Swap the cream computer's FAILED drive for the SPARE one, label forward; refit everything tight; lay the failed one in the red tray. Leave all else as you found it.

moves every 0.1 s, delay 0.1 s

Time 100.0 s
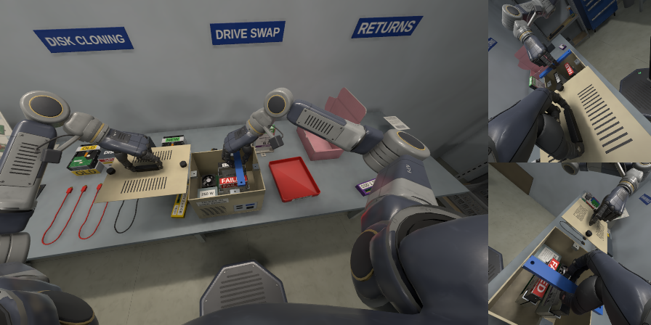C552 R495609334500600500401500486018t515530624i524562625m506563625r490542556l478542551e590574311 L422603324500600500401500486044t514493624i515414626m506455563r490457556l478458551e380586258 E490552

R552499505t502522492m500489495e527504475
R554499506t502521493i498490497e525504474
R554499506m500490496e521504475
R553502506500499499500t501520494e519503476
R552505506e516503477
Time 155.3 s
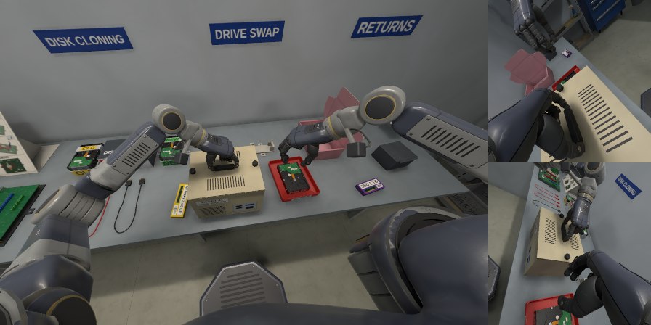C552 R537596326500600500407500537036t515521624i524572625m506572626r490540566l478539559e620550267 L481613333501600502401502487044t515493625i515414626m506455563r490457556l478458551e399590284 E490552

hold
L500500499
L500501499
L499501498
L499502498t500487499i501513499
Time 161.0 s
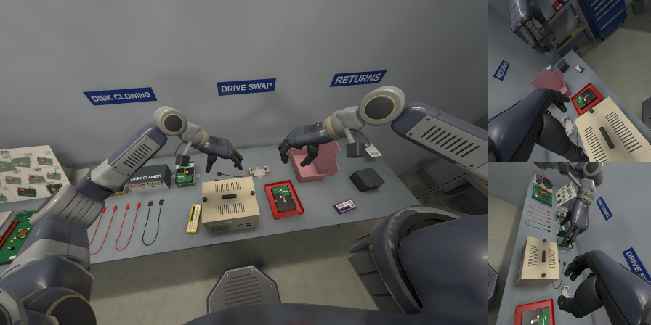C552 R537596326500600500407500537036t515521624i524572625m506572626r490540566l478539559e620550268 L481615333501600502401501487096t515512623i523395624m505406626r490460566l479461559e399590284 E490552

hold
hold
R497505499500494500500t500503500i500498500m500498500 L497504498500492500500t500489501i500510501m500507500
R494512500500489500500t501514498i499493499m500493498r500500498l501500499 L494509498500483500500t500483501i500515501m500512500
R491517501500486500500t500506499i500497499m500497499r500500499l501500500 L492512498500477500500t500484501i500514501m500512500
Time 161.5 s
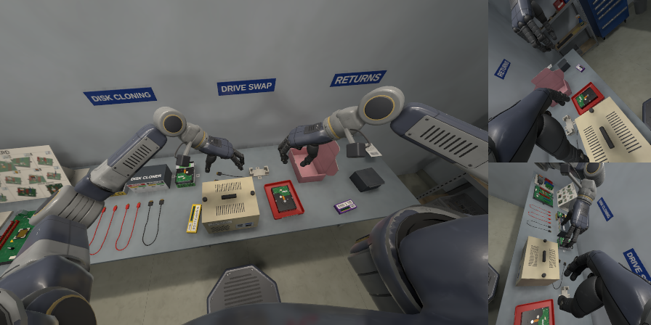C552 R536597326500600500406500534035t515522624i524572625m506572626r490540566l478539559e620552269 L481616333501600502402501482096t515510623i523396625m506395625r490460566l479461559e399590283 E490552

R490519502500484500500t500499500i501500500m501500500r500499500 L491513498500474500500t500487500i501512500m500512500
R489522502500481500500i501503501m500503501r500500501l500500501e491517524 L490515497500471499500t500486500i501512500m500512500
R489524503500479500500e489517526 L489517497500468499500t500485500i500511500m500512500
R488525503501478500500e486518528 L489519497500465500500t500487500i500512500m500512500
R487527503501477500500e485518528 L489519497500463500500t500491500i500512500m500512500
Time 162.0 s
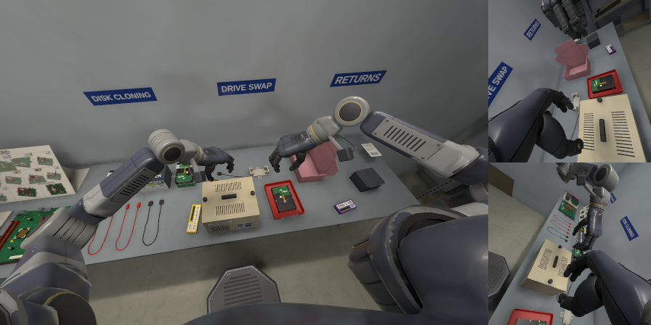C552 R531610328500600499400500502031t515524624i524570626m506570625r490540566l479539559e616562281 L476625332501600502424502435054t515486624i524418625m506415625r490460566l479461559e395599272 E490552

R487529503500476500500e480518531 L487521497500461500500t500499500i500505500m500511500
R487529504500475499500 L487521498500459500500t500499500i500505500m500505500
R486530504500474499500 L487522497500458500500t500502500i500501500m500500499
R486531504501473500500 L487523497499458500500t501496499i500504499m500501499r500500499l500500499
R486531504501473500500e470513528 L486523497499458500500t500498500i500501500m500502500r499500500l500499500
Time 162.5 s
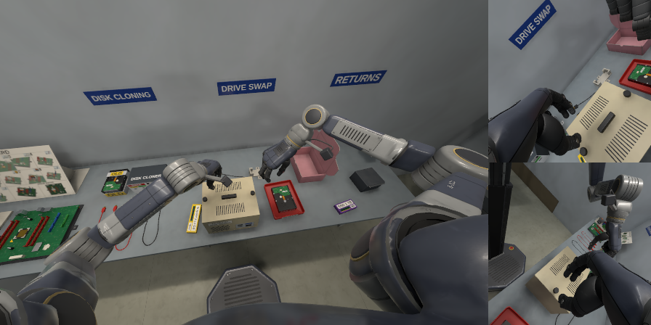C552 R524625330500600499410500456031t515524624i524570626m506570625r490540566l478539560e605571297 L469636331501600502488502401035t515479624i524429626m506428625r490460566l479461559e402612265 E490552

R486531504500473500500e467510528 L486523497500458501500t500497499i500502499m500502500
R486531504500474500500e465510526 L486523497500458501500t500492499i499505500m500504500r500500498l500499498
R486530504500475500500e463511523 L487523497499459500500t500499500i500501500m500501500r501500500l500501500
R487529503501475500500e463510520 L487522497499460500500t501494500i500503500m500503500r500500499l500500499
R487527503501476500500e463508517 L487520497500462501500t500504501i500497500m500499500r500500501l500500501
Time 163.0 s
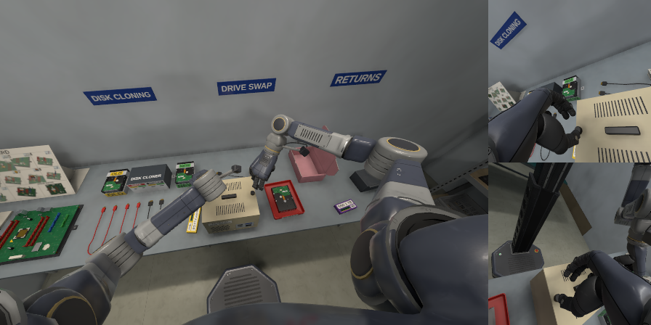C552 R517643333500600499443499418031t515524624i524570626m506570625r490540566l478539560e587578311 L462648330501600501562500422025t515472623i523434625m506431625r490460565l479460558e417620265 E490552

R488526503500477500500e463508514 L489519496500464501500m500499501l500500501
R489523503500479500500e464507512 L490517497500467500500r500500501
R492518502501484500500e472505508 L492513498500475500500e520504503
R494513501501489500500 L495508499500482500500e529511491
R495511500500491500500 L496507498500485500500e534513486
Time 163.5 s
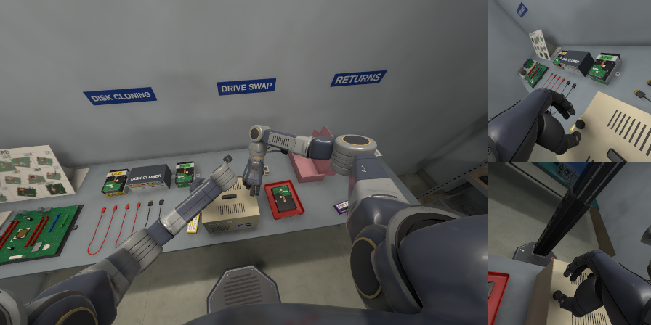C552 R511657335500600500480500402031t515524624i524570626m506570625r490540566l478539560e569582318 L456658329500600501597500474030t515476624i523431625m506430626r490460566l478461559e429623267 E490552

R495511500500490500500 L495509497500485500500e532509488
R494512501501489500500 L494510498500483500500e530505493
R495510501501491500500 L494508498500485500500e523502497
R497505500500495500500 L496504498500492500500e511500500
hold
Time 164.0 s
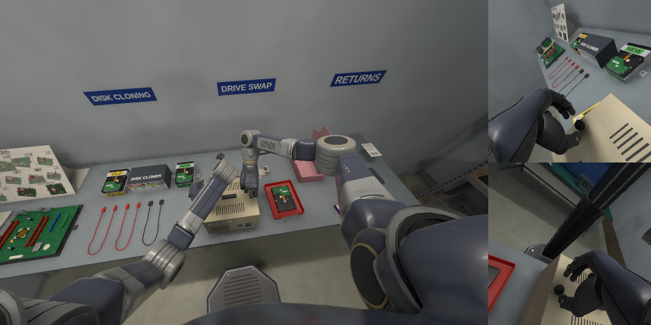C552 R508663337500600500498500400031t515524624i524570626m506570625r490540566l478539560e559584320 L454663329500600500600500503031t515476624i523431625m506430626r490460566l478461559e445627262 E490552

hold
L500499499
hold
hold
R499499499 L500499500
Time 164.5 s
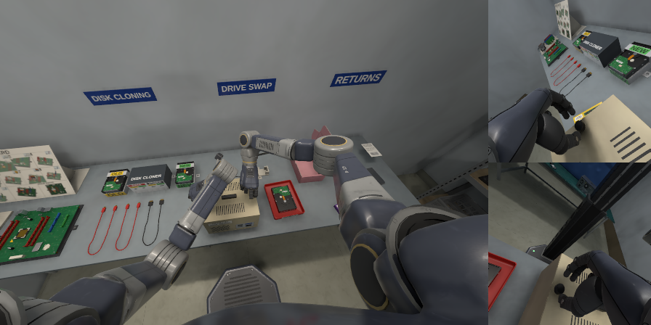C552 R508664337500600500500500400031t515524624i524570626m506570625r490540566l478539560e558584320 L453664329500600500600500506031t515476624i523431625m506430626r490460566l478461559e446627262 E490552

hold
hold
hold
R501506499 L500506499
R501512500 L501512500
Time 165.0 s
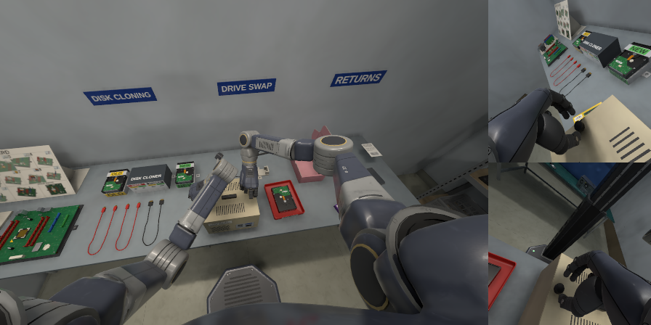C552 R508664337500600500500500400031t515524624i524570626m506570625r490540566l478539560e558584320 L454664329500600500600500505031t515476624i523431625m506430626r490460566l478461559e446627262 E490552

R501515500 L501515500
R501513500 L501513501
R500507500 L501508500
R500502499
hold
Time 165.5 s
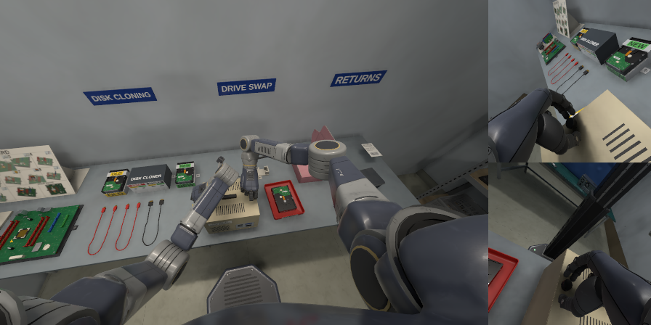C552 R508670337500600499500499400031t515524624i524570626m506570625r490540566l478539560e555588319 L454670330500600500600500505031t515476624i523431625m506430626r490460566l478461559e446627261 E490552

Rt500504500i499494499m500496500 Lt500496500i500503500m500505499
Rt500511500m500489500 Lt500489500i500510500m500511499
Ri500494500 Lt500495499i500501500m500503499
Rt500504500i500496500m500495500 Lt500499500i500501500m500502500
Rt500498500i500496500 Lt500497500i500504500
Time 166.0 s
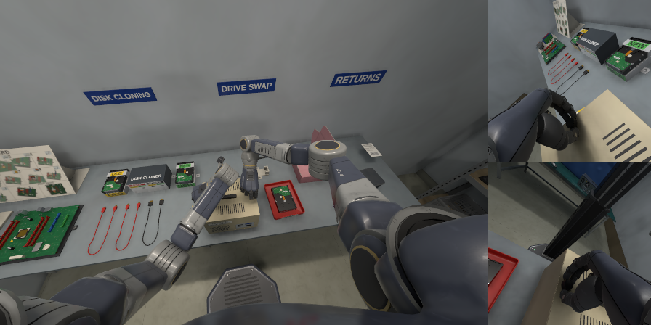C552 R508670337500600500500500400016t515532625i524564625m506562626r490540566l478539560e555588319 L454670330500600500600500505018t515469624i523436625m506436625r490460566l478461559e446627262 E490552

Rt500500499m500498499 Lt500498500i500504500m500499500
Rt500507498m500495498r500500499l500500499 Lt500497500i500505500m500499500
Rt501513496i499495498m500493497r500500497l501500497 Li500501500m500501500
Rt501511498i499496499m500494498 Lt500494498i500503499m500504499r500500498l501500499
Rt501511497i499495498m500494497r500500497l501501497 Lt501493498i499503499r500500497l501500497
Rr500500497l501501497 Li499504499m500504499
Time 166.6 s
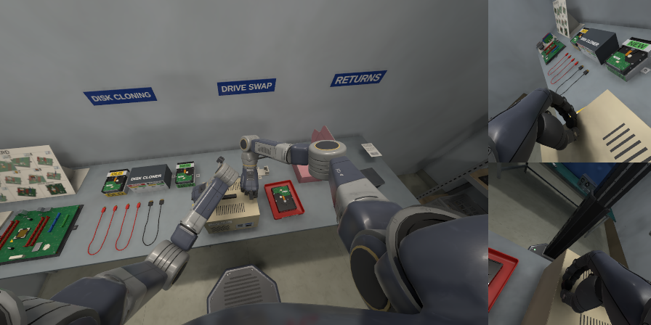C552 R508670337500600500500500400013t515533624i524562625m506561625r490540564l479539557e555588319 L454670330500600500600500505015t515468624i524438626m506437625r490460566l478461559e446627262 E490552

Lt501492498i499505499m500504499r500500497
Rr500500497l500500498 Lt501491497i499506498m500505498r500500497l501499497
Rr500500497l500500498 Lt501489497
Li499506498r500500497
R500499499501504500500r500501497l500501498 L500499499500504500500t501488497m499505498r500500497l500500498
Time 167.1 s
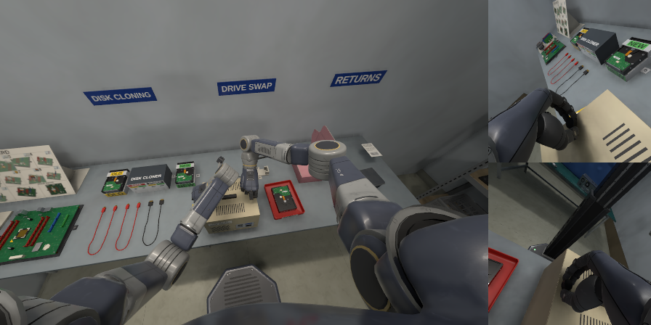C552 R508670337500600500500500400013t515533624i524562625m507561625r490540560l479540554e555588319 L454670330500600500600500505013t515467624i523439625m506438625r490460561l479460555e446627261 E490552

R500500498501525500500e521504495 L499500499500525500500l500500498
R501501498500547500500 L499501498500547500500i499507498r500499498l500500498
R501501498500557500500t501512497i499494499m499493498r500501499l500501499e553513479 L500501497501557500500t502486496r500499498l500499498
R501500498500558500500t502514496i499493498m499492497 L500501498501558500500t501484495i499507498m500505498
R500500498500553501500t503516495m499491497r500501499e548511470 L500501498500553500500m500506498r499499499
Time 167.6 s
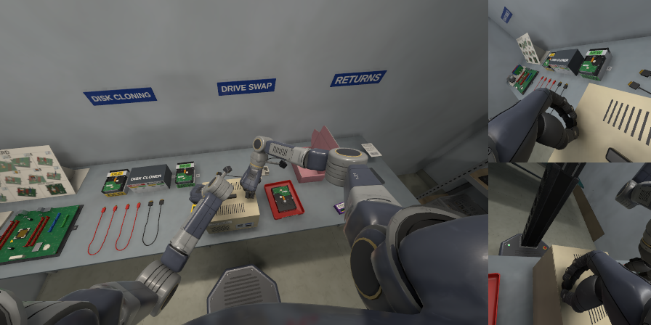C552 R508670337501600500444501417013t514533624i524562625m507561625r490541557l478541552e571591313 L454670330500600500586500449012t515467624i523440625m505439624r490459558l479460552e441632246 E490552

R500501498500548501500r500501499 L499501499500548500500i499508497l500499499
R500501498500544500500e533504473 L499501499501545500500r499498499
R500500498500541500500m500492497r499501499 L499500499501542500500
R500501498500539500500 L499500500501539500500
R499501498500537500500e516503482 L499500500501537500500
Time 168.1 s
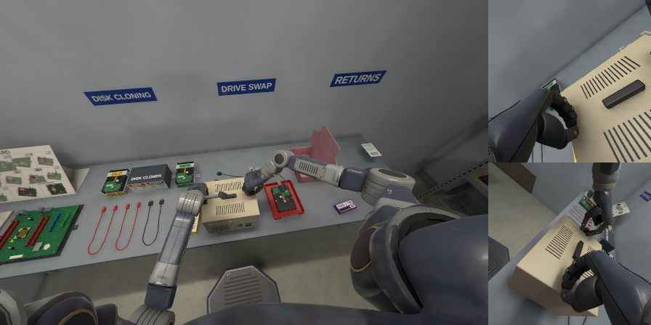C552 R508670338500600500400500493012t515533624i524561625m506560625r490542556l478542551e592594299 L454670330500600499513500401012t516466624i524440625m505439625r490458556l478458551e443633228 E490552

R499501497500535499500e510515477 L499500500501536500500
R499501497500534499500 L499500500500536499500
R499501497500535500500e495536464 L499500500500536499500
R498501497501537500500 L499500501500538500500
R498501498501540499500 L499500500500540500500
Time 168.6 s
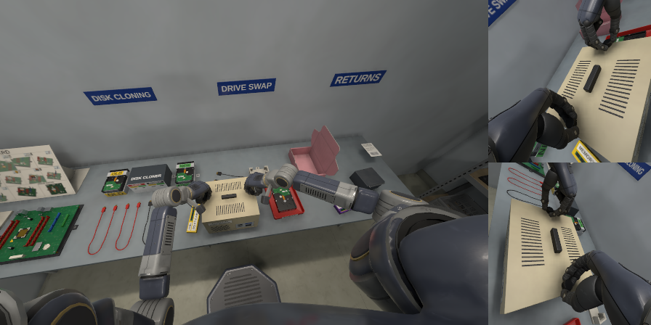C552 R508670337500600499418500557012t514533624i524561625m506560625r489543556l478542551e596604284 L454670330500600500447500415012t516467624i524441625m505439624r490457556l478458551e442633233 E490552

R498501498500543499500 L500500501500543500500
R498501499500549499500 L500500501500549499500t498484494
R498500500500552499500e433537464 L500500501500552499500
R498500499500544499500 L500500501499544500500
R499501498500533499500 L500500501499533500500
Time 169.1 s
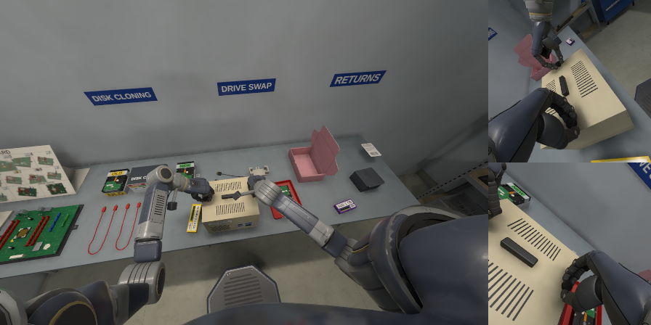C552 R508670338499600500491500600013t514532624i524561625m506560625r489543556l478542551e571629261 L453670330500600501401500484011t517467624i524441625m505440624r490457556l478458551e432629255 E490552

R500501498500527499500 L501499501500528500500
R500501498500526499500 L501499501500528500500
R500501498500531499500 L501500501500531500500
R500501499500537499500 L501500501500537501500
R499501499499541499500 L501499501500542501500t496485495m501505498
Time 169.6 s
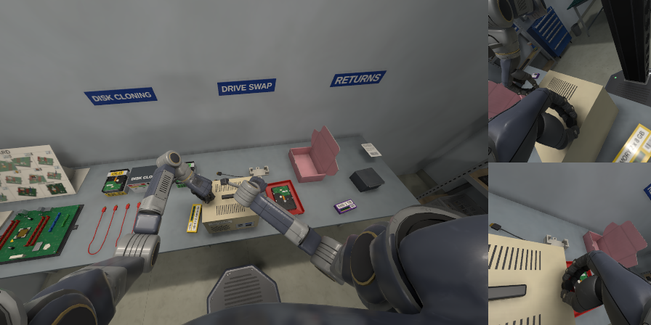C552 R508670337499600500548500588012t514533624i524561625m506560625r489543556l478542551e559631267 L453671330500600501409500542011t517466624i524440625m505439624r490457556l478458551e427622270 E490552

R499501499499548500500 L502500500499548501500
R499500500500553500500t504514496i499495499m500493497e465484539 L502500500499553501500t497488496i498507498m501505498
R499500499499538499500t502506499i500498500m500497499 L501499500499538501500t499495498i499503499m500502499
R499500498499515499500t500499500i500501500m500501500 L501499500500516500500t501500500i500499500m499500500
Rt500498500i500502500m500501500 Lt501502500i500498500m499499500
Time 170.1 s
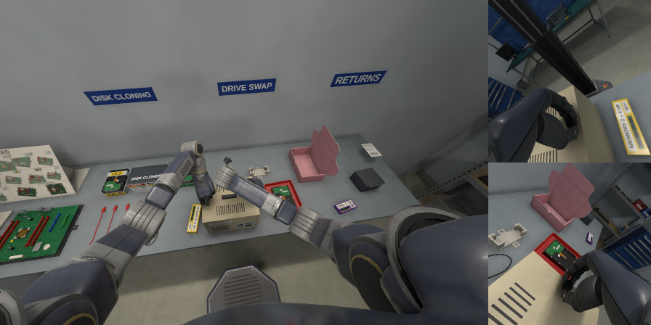C552 R508670337500600500597500525013t514533624i524561625m506561626r489543556l478542551e546624286 L454671330500600500468500595012t516466624i524439625m507438625r490457556l478458550e431610285 E490552

Rt500496500i500503500m500502500 L501499499500500501500t500503500i500498500m499498500
R500500499t500496500i500503500m500503500 Lt500504500i500498500m500497500
Lm500498500
hold
Ri500499500m500502500r500499501l500499501
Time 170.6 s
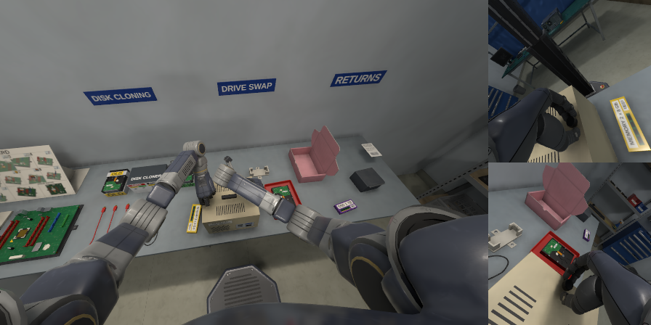C552 R508670337500600500597500523021t514528624i524565625m506565626r489543556l478542551e545624286 L454671330500600501471500596020t517470624i525435625m506435625r490457556l478458550e431610285 E490552

Rt501499500i499500500r500499502l500500503
R501500498500498500500r500498506l500499503 L500500498500499500500
R501500499500480500500i500501500m500500499r500499504l501498506 L500500498500480500500t499500500i500499500r500500501l500500501
R501500499500457500500l501499504 L500500498500457500500t499501500i499499500m500499500r500500503l500501503
R501500498500449500500r501498503e534513466 L500499498500449500500r500501504
